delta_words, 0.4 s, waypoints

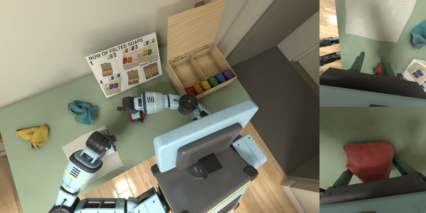R -25 1031 279, 26 96 6, -23 0 97, 110. L -162 882 78, 5 99 9, -46 -6 89, 46. Base. Camera 1868, 10 95 30, 99 -10 0

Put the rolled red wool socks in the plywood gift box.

R left 9 down 1 L right 0 tipaway 0 B500500500
